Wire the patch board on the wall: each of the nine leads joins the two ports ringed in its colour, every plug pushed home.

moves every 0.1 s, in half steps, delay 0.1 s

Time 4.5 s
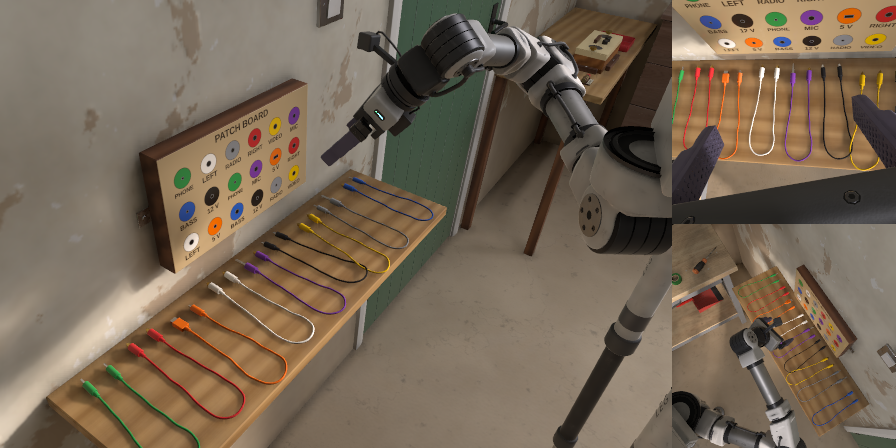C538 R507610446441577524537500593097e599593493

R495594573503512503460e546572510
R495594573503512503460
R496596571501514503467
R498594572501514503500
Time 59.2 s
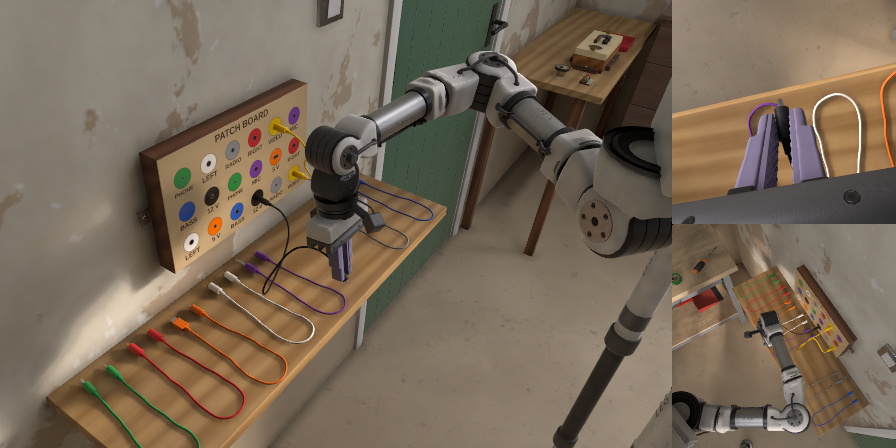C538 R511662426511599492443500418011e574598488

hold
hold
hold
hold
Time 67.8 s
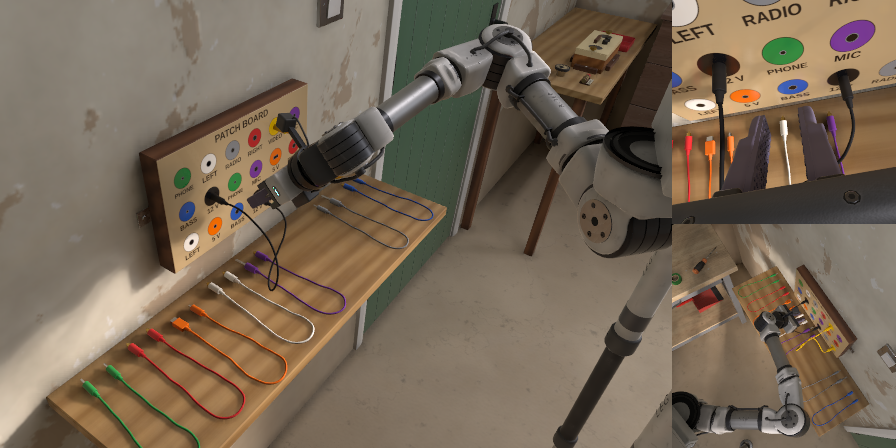C538 R473644452439568539554501584024e577588487

R500608515e487546505
R495606515
R494606513
R496594509
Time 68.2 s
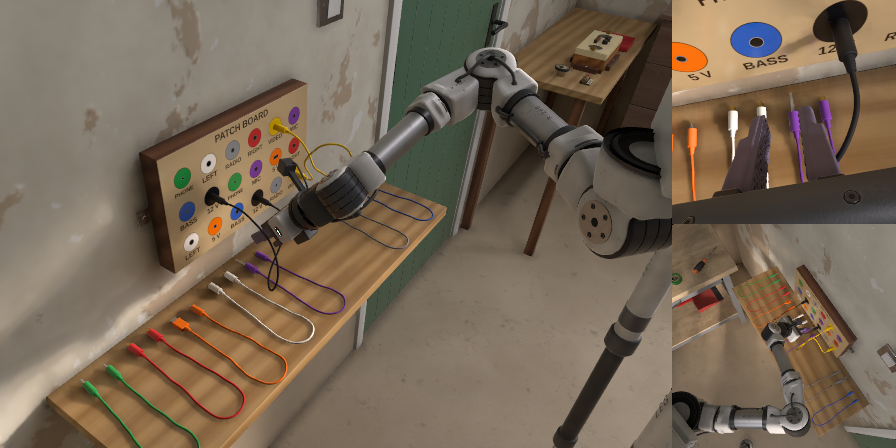C538 R473668456439569539555500584024e574599488

R496574509
R497546505
R500520500
hold
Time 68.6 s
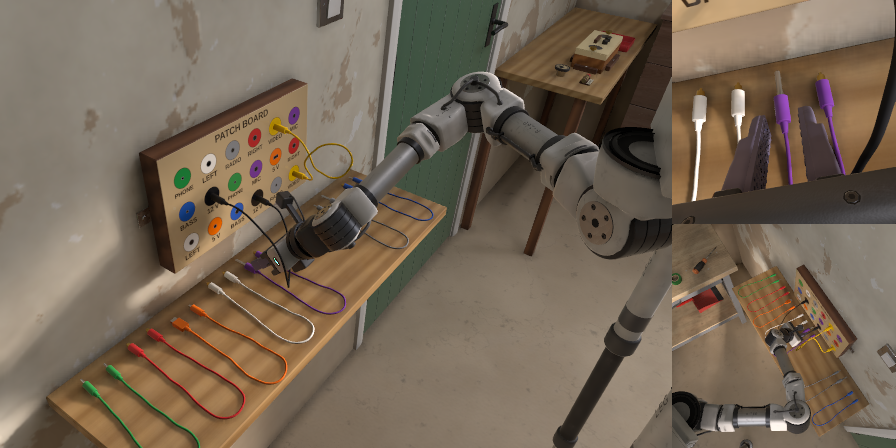C538 R472684458439569539555500584024e572609488

hold
R497502503500500500496
R486512507499502497500
R475524511498506495500
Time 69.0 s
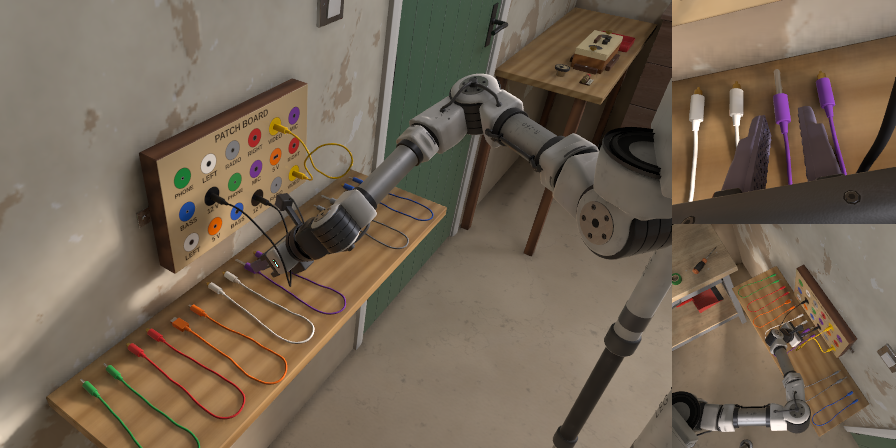C538 R471685458440569539555500584024e572610488

R477528512
R486524507
R494512504500502500500
hold
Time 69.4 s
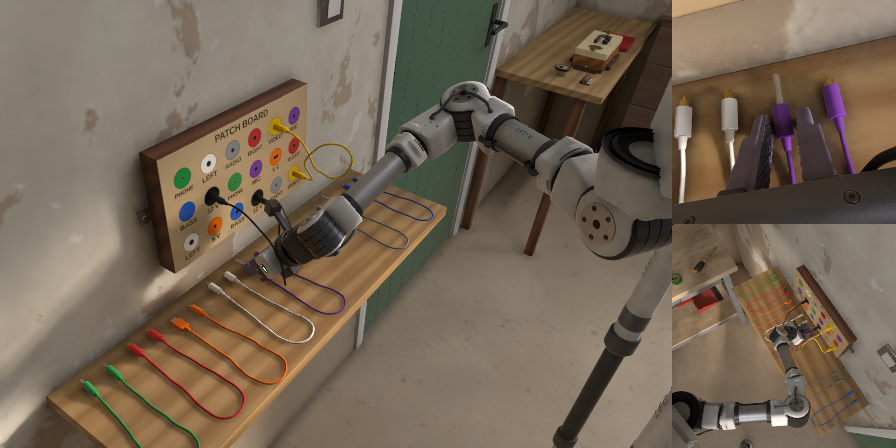C538 R467691460442571540557500582020e568613486

hold
hold
R500500500
hold
hold
R500500500500500500480
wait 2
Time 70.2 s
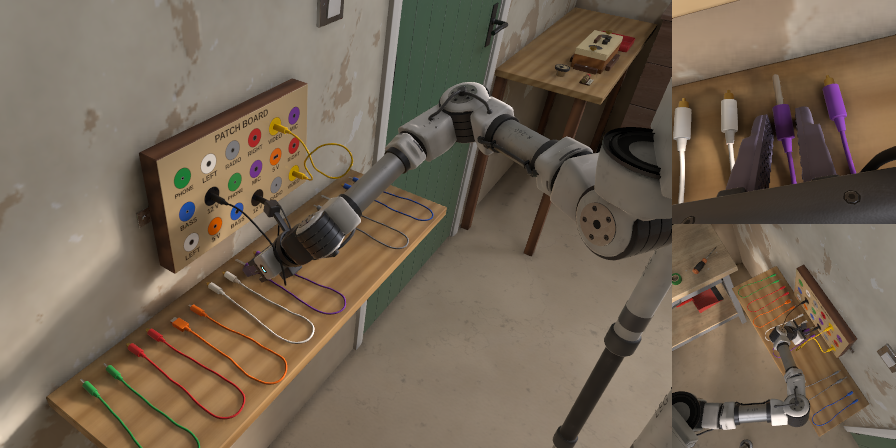C538 R467691460443571541558500582020e567613486

hold
hold
hold
R501496498
R503486497
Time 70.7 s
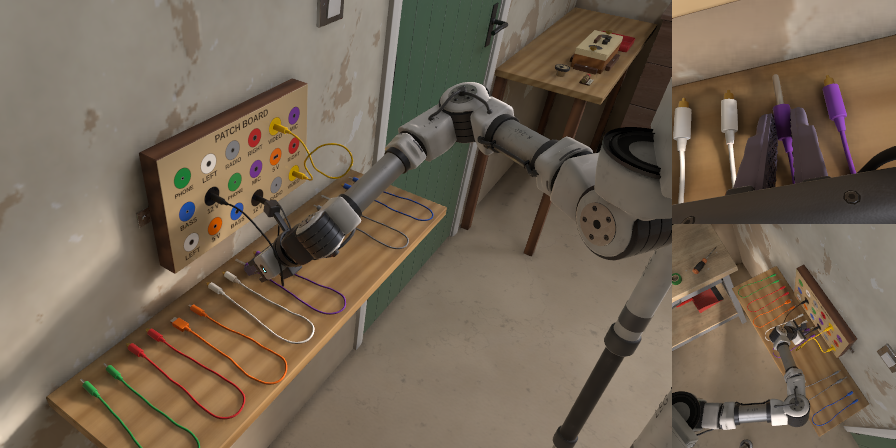C538 R467691460443571541558500582013e567613486

R509478495
R515472491
R516472490
R514478489
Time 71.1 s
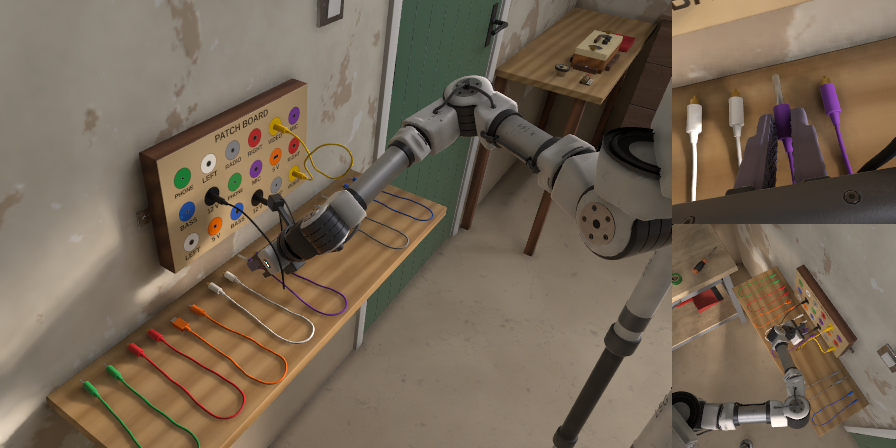C538 R469685459442571541557500582013e568610487

R510488492
hold
hold
hold
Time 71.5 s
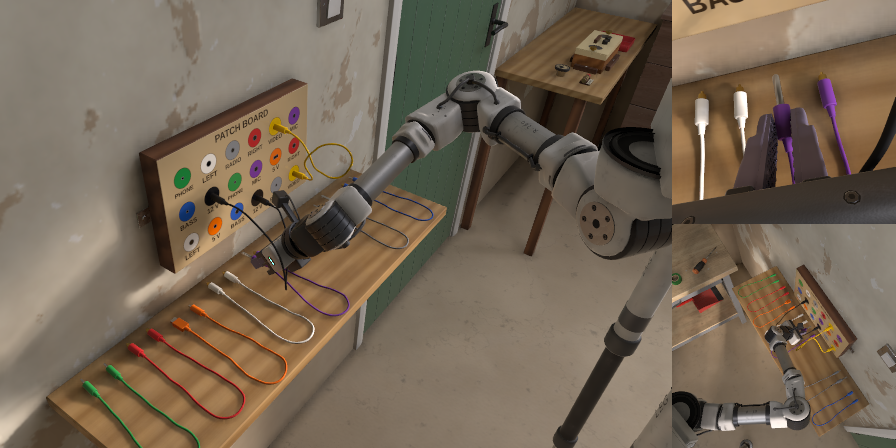C538 R471683457443571541558500582013e569608487

R497508503
R490516507
R485524509
R484528510
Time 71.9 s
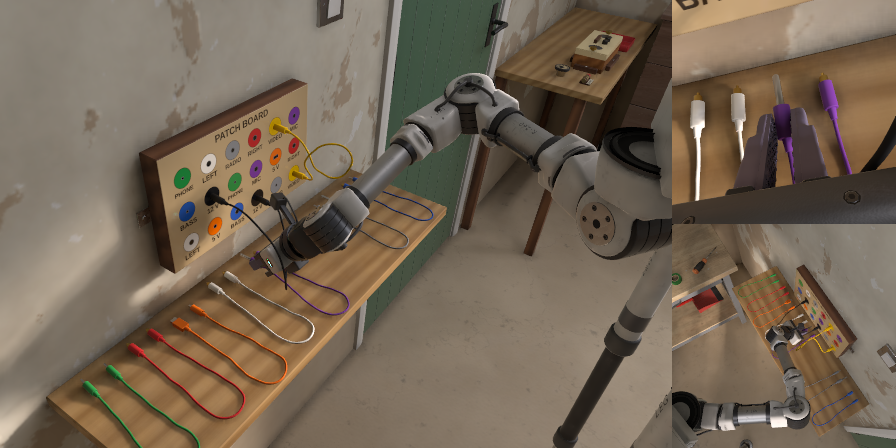C538 R469686458443571541558500582013e569609487

R487524509
R492518507
R497510503
R498504499
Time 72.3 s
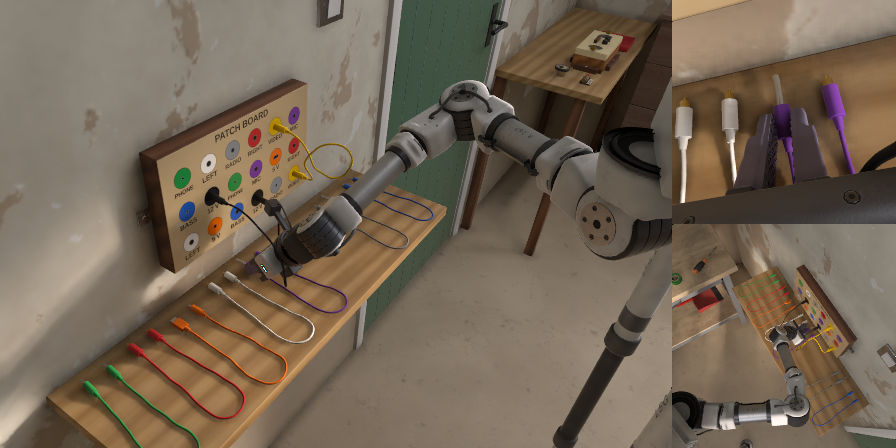C538 R467690460443571541558500582013e567612486

hold
hold
R500500500500500500510
R500500500500500500506
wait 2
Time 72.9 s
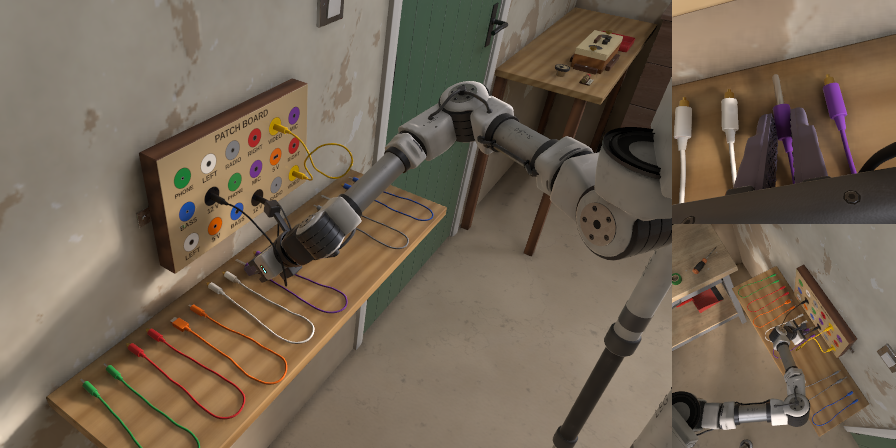C538 R467691460443571541558500582017e567613486

hold
hold
R500498500
R500488500
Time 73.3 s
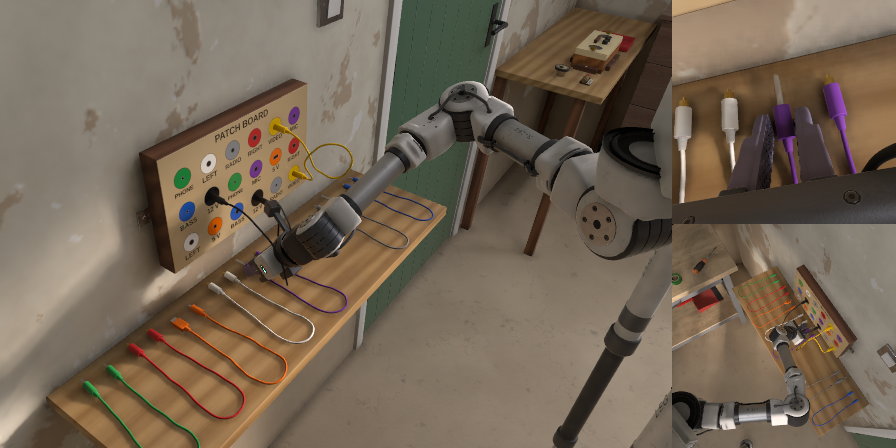C538 R467691460443571541558500582019e567613486

R501478498e508490506
R503474497e507488503
R503476497e505490503
R502484501500500500500e505492503
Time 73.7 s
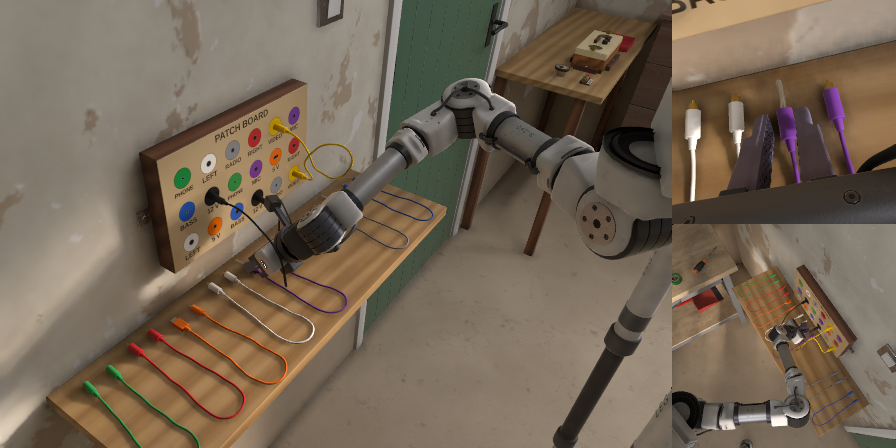C538 R467687460443571540558500582019e568611486

hold
hold
hold
hold
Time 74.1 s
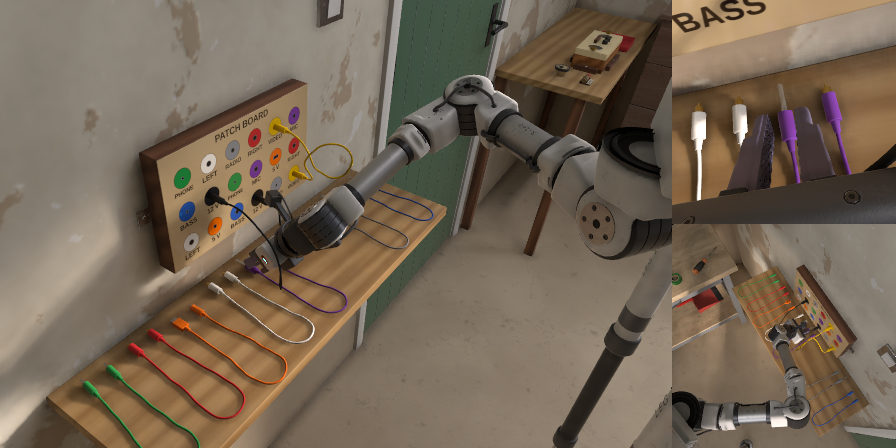C538 R468685460443571540557500582019e569610487

hold
R498516499498498499500
R498530499
R498530499
R498520499
R500512500
